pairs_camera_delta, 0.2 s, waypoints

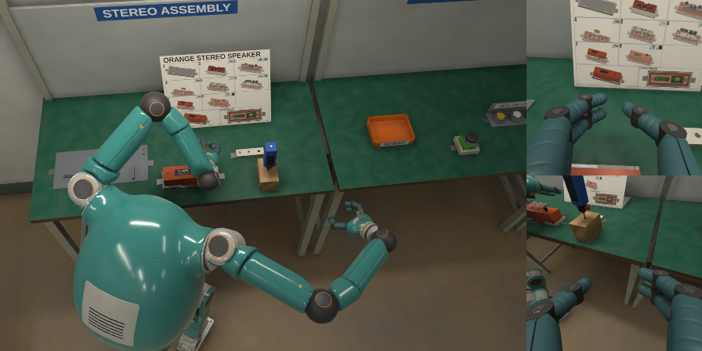R 264 128 1647, -45 -31 84, 85 -42 30, 62, tips 0 -40 145, 12 39 147, -12 39 147. L -221 -116 1785, -16 -56 81, 99 -9 13, 20, tips 0 19 145, 12 -18 146, -12 -18 146. Base. Camera 1591, 5 -51 -86

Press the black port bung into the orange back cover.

R: position x=+0 y=+0 z=+0 grip=+1 thumb thumb_x=+0 thumb_y=+0 thumb_z=+0 index index_x=+0 index_y=+0 index_z=+0 middle middle_x=+0 middle_y=+0 middle_z=+0 | L: position x=-2 y=-11 z=+5 rotation rx=+8.9 ry=-0.2 rz=+1.3 grip=+1 thumb thumb_x=+0 thumb_y=+0 thumb_z=+0 index index_x=+0 index_y=+0 index_z=+0 middle middle_x=+0 middle_y=+0 middle_z=+0 | base forward=+0 left=+0 turn_left=+0.0
